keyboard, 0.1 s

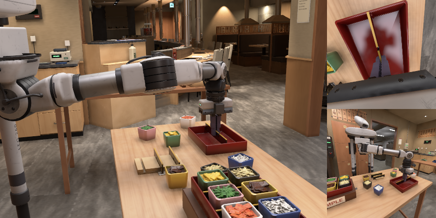R 177 363 1108, 0 100 0, 98 0 20, 3. Base. Camera 405, -1 24 97, 100 3 0

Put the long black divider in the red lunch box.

> f2 x3
